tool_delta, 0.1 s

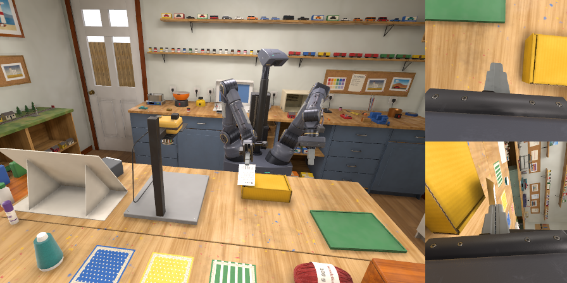R 180 498 913, -17 27 -95, -17 -95 -24, 0. L 472 468 887, -5 87 -49, -100 0 10, 0. Base. Camera 627, 1 39 92, 100 -3 0

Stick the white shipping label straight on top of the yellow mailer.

R554490495496505490500 L500500500500500500501 B500500500
